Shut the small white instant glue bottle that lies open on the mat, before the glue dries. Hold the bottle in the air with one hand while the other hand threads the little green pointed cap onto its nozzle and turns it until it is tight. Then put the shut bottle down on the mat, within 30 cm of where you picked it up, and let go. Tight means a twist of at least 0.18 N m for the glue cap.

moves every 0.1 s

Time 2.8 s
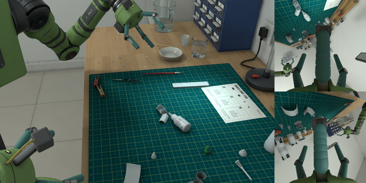C534 R462599337544557570415502552102e376602298 L511596459560551439575491566102e430618499

L500500500500500500488
L506506493504499503500
L514516482510499508479
L522527469517498513500
L524534461520498516487
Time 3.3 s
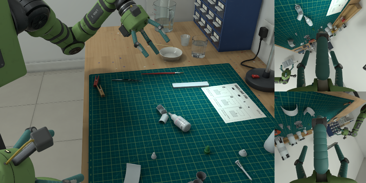C534 R462599337544557570415502552102e376602298 L516602452555564447575490565075e436614502

L522538457522497517500
L519540456522497518491
L517538460521497516500
L515534467517498514500
L514529472514499511500
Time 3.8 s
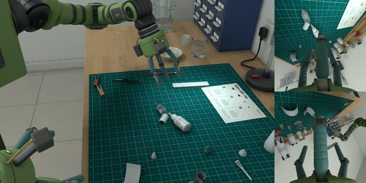C534 R462599337544557570415502552102e376602298 L524618435538588472575489565060e462591505

L512525477512499510500e548416488
L510521483511498508500e543398481
L509518488509498507500
L508516488507498506500
L508517485506499506500
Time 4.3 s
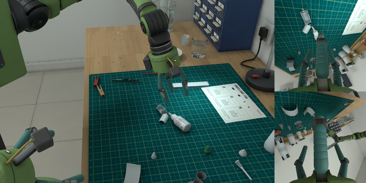C534 R462599337544557570415502552102e376602298 L528627428528595487575487565060e479553496

L508518483507499507500e527459448
L508518483507500507500e524472449
L506513487505500505500e517484462
L503508492503500503500e509495479
hold
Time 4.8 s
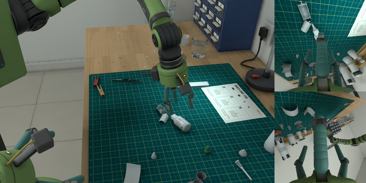C534 R462599337544557570415502552102e376602298 L531633422520598495576488564060e488541477

hold
L501500500
hold
hold
L503513500500500500497
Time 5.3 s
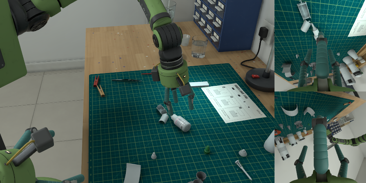C534 R462599337544557570415502552102e377602298 L531633422520598495576488564060e489541477

L507525499500500500496
L509534499
L509533498500500500492
L505527498
L502521498
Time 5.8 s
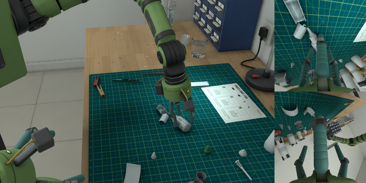C534 R462599337544557570415502552102e377602298 L534646422520598496576488564048e493545470

L501512499
hold
hold
L500500500500500499490
hold
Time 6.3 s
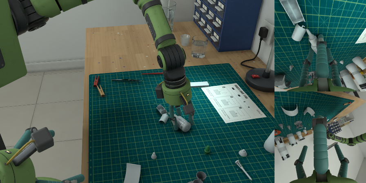C534 R462599337544557570415502552102e377602298 L534648421520598495576488564045e493547469

hold
hold
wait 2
R503500507506504507494 L498482501500499501500
R507500513513508514490 L495465502499496502500
R510500520519512521500 L489458504497487505500
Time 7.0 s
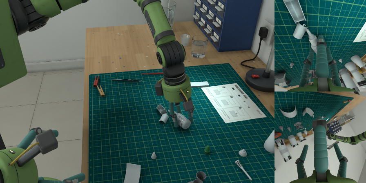C534 R463599339542555572417493555092e378602299 L534643422520598495575488565042e492545471

R511500522521513524495 L483465507495478509500
R512500523522513526500 L480475508494470512500
R513501523522513526495 L481480507493468514500e490502522
R513501523521512527500 L480483506493467514500
R512501524521511528495 L480484505491468515500
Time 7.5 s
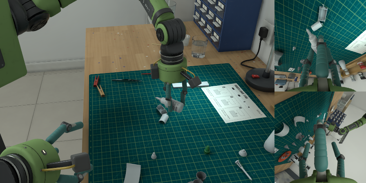C534 R468600348538546580440446559082e384604302 L526631424506599492544505590042e487543481

R511501523520510528500 L478485503490469516500
R511502523520510529495 L478486501489470517500
R512503523520509529500 L478487499489470517500
R512503523520508530496 L478487498489471518500
R512503523519507530500 L478487496488472519500
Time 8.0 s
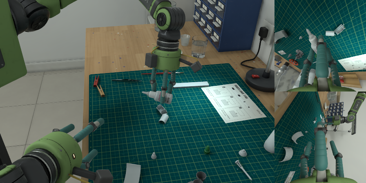C534 R473600359532535588479412542069e390606307 L517625425490596475495525597042e481548492

R511503523518507531495 L478487495487473520500
R512503523518506531500 L478488493486474521500
R512503523517505531496 L479488492486475521500e480563523
R512504522517504532500 L479488491485476522500e478568517
R512504523517503532500 L479487491485477523500e477563511
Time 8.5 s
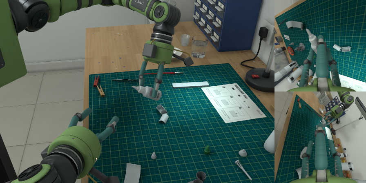C534 R479602369526524594526405517060e396607312 L507619422477583449450535579042e473570502

R512504522516503533500 L479488491485479525500e477552507
R512505523516502533500 L480487490484480526500e477543505
R512505522515501533500 L481487489484481527500e476537504
R511506523515500533497 L481487488484482527500
R511505522514499533497 L482486488484484527500
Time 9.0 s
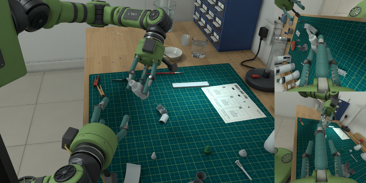C534 R484604379519511598569428495058e404608319 L499613418469557424417524551042e463590505

R511506522514498533500 L482486488483486528500
R512506522513497533500 L484487489484488527500
R512507523513496533500 L486488490485490526500
R512507524511496532500 L489491492488492521500
R511506525510496528500 L491493494490493517500
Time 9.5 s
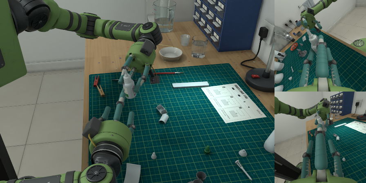C534 R489607388512499599595473488057e412606329 L492608413468525409405497533042e453601505

R508503527506498519500 L494495496494496510500
R505500527503499509500 L496497498497498506500
R503499521
R501499513500500500500
R501500505
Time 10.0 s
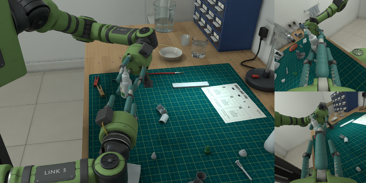C534 R491607398510495599599490490057e416605336 L490606412469516406405489529042e450604505

hold
hold
R501500510
R503499521e504503513
R504498529
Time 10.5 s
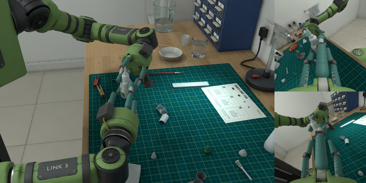C534 R492607403510495599599489490057e416606337 L490607412469517406405490529042e450604505

R504498528500500500491
R502499522
R500500516
R499500510
hold
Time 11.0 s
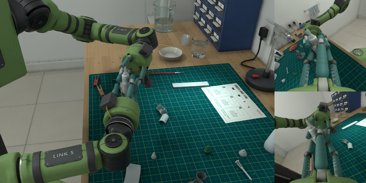C534 R493607411510495599599490490048e418607342 L490606412469517406405490529042e450604505

R500500501
R500500500500500500490
hold
R500499500
hold
hold
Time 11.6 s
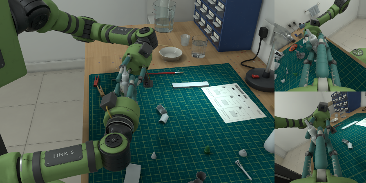C534 R493607411510495599599489489041e418607342 L490606412469516406405490529041e450604505

hold
L501501500500499500517
hold
hold
hold
R500501499
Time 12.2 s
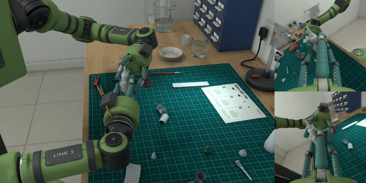C534 R493606411510495599599489490042e418607343 L490607412470516406405490528058e450604505

hold
L503498510
L510496527501501499500
L522499530507501496495
L535507514516502490500
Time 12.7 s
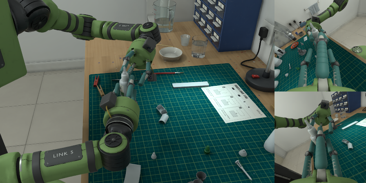C534 R492606411510495599599489489042e418607342 L495606420470521407405491529055e450602506

L541514494523503486490
L541517482525503485500
L536518479524503486500
R500498500500500499500 L531516483520502488495e540450487
R504498494499503499500 L524513489516501490500e527478485
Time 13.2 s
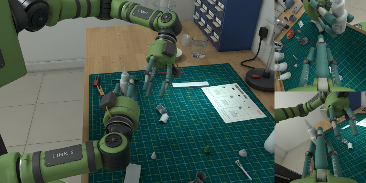C534 R493606411510495599599489489042e418607342 L511613413473556422405500532044e471581503

R507498488498505498500 L519510492512501492500e517503484
R508498486498507497500 L515509491510501494500e514515482
R508497486498507497500 L515508491510502495500e514515481
R508497486498507497500 L515508491510501495500e514515479
R508497485498506497500 L514508491510502494497e513517478
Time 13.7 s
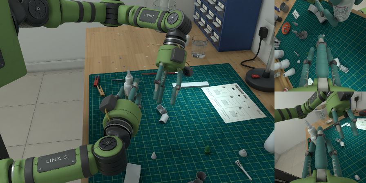C534 R496605405520498598597485480042e416607338 L518617409477570432406503535044e478585495

R513496477497510495500 L521512488513503492500e518521467
R521496464496516493500 L530519483520505489500e527520450
R528496451495522490500 L541525477527506487500
R533498442495525488500 L547529473531507485500
R533500441495525486500 L548529473532508485500
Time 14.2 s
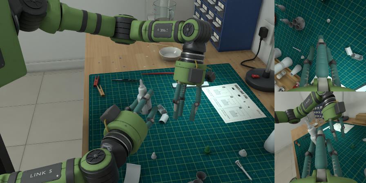C534 R506604387545500589585471456042e411608331 L533626401486591461410506544041e489591473

R532501444495524486500 L546529475531508486500
R527503451496521488500 L541526478528508488497
R522504460498518490500 L533522482524506490500
R516504471499513493500 L524516487518505493500
R510502483499508495500 L515509493511503495500
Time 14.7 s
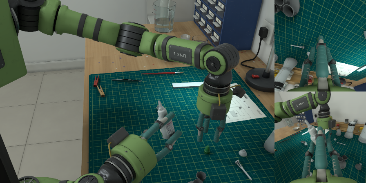C534 R517605368567494574564456437042e408611329 L548636392498600498416500554038e496586441

R505500492 L508505498
hold
R501500500500501500500
hold
hold
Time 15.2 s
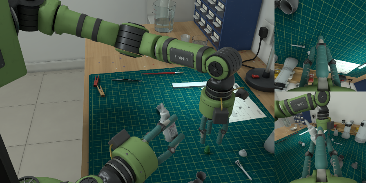C534 R518605367569494572562455436042e408611329 L549636392500600500416500555038e496585438

hold
L499516500500500500496
L499531501500500500494
L499538501
R500500500 L500532501
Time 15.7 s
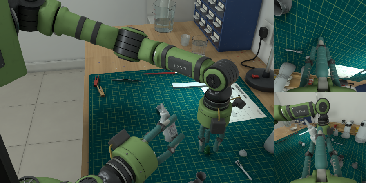C534 R518605367569494572562455436042e408611329 L549646392500600500416500555032e495588437

L501518500
L500509500
hold
L500500500500500500487
hold
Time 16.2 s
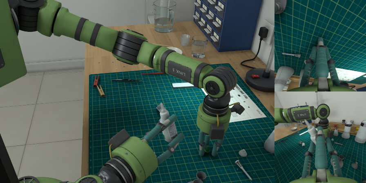C534 R517605367569494572562455436042e408611329 L549649393500600500416500555021e494589436

hold
hold
L500499500500500500481
hold
hold
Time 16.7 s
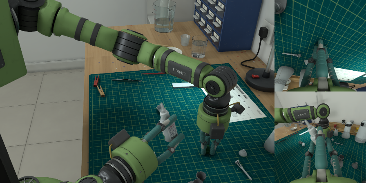C534 R517605367569494572562455436042e408611329 L549649393500600500416500555015e494589436

L500500500
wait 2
L499483500
L498465499500500499500
L493447496499500498500
L487442494498499497500
L481441492497499497500
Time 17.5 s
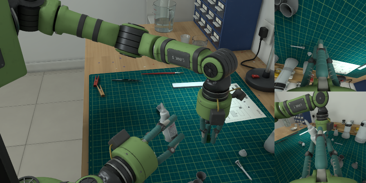C534 R517605367569494572562455436042e408611329 L547634391502600499416503555015e496585441

L478441491496499497500
L476443490496499496500e505482514
L475443488495499496500e506474514
L473444488495499495500e506466516
L471445487495499495500e505462514
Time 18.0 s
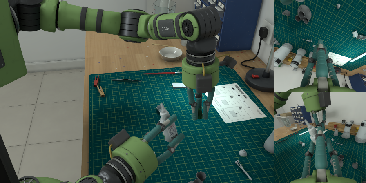C534 R517605367569494572562455436042e408611329 L537609387510599492416512553015e498577448

L468447486495498495500e503459514
L466449484494498495500e502462510
L462453482493498494500e500469506
L459457481492499493500e499474505
R500500500 L457467481492499492500e499480501
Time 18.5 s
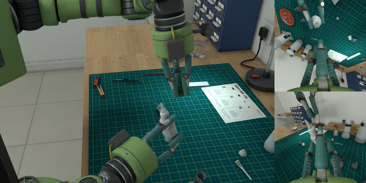C534 R517605367569494572562455436042e408611329 L521588380520597483416525549015e499561452

L459477481492498492500e499484499
L471494483494498495500
L485508487496499497500
L497513492
L501511495
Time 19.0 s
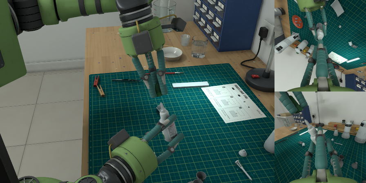C534 R517605367569494572562455436042e408611329 L510584374528593476418536545015e499559451

L501505498
hold
hold
hold
hold
L503508498500500499500
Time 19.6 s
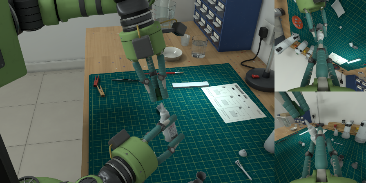C534 R517605367569494572562455436042e408611329 L510586373528593476418536545015e499559451

L506516496501500499500
L507521495
L506518495502503498500
L504511497506520494500
L502505499512539490500
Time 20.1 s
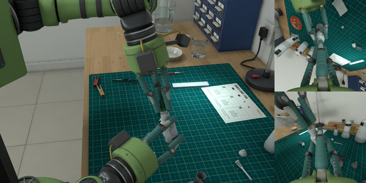C534 R518606367570494572562455436042e408611329 L513592371529593477420536547015e499562450

L501503500517554486500
L501503501519559485500
L501503501519561485500
L501503501519561485500
L501503501519561485500
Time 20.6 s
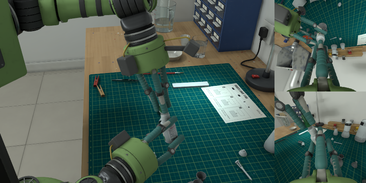C534 R518606367570495572562455436042e408611329 L513592371529593476487529595015e499561451

L501502501519561484500e499492503
L501502501520561484500
L501502500520561484500
L501502501520561485500
L501503500519561485500
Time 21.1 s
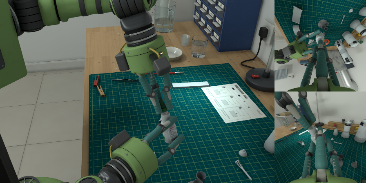C534 R518606367570494571562455436041e408612328 L513592371529593477577492563015e499558452

L501502500519561485500
L501502500519561485500
L501501501519561484500
L501501501519560484500
L500501501519560484500
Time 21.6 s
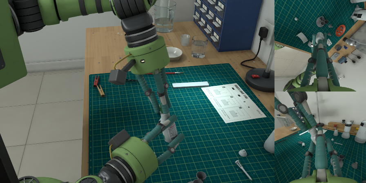C534 R518605367569494572562455436041e408612329 L513593371528593476593467483015e498558452

L501501501519560484500e499492501
L501501500520561484500
L501501500520561484500
L500501501520560485500
L500501501519560485500
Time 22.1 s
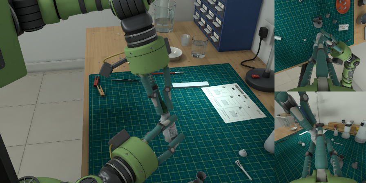C534 R518605367569493572562455436041e408611329 L513593371529593476523469408015e498555453

L500501501519560485500
L501501501519560484500
L501501500519560484500
L501501500518557485513
L500500500513541490500
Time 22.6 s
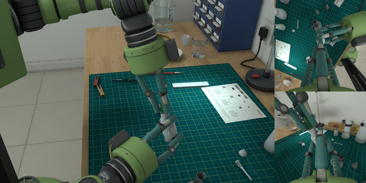C534 R518605367569493572562455436041e408611329 L513593371529593476437499422018e498555453

L500500500507521494500
hold
hold
hold
R500501500500500500490 L500498500494480505500
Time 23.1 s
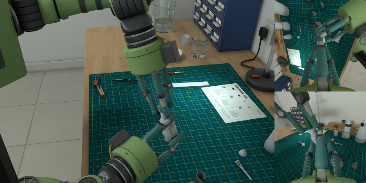C534 R517605367569494572562455436041e408611329 L513593371529593477424508435028e498554453

L499497501488461510500e500498500
R500500500 L499497501483445514500
L499499501482442515500
L500500500482441515500
L500501500482441515500
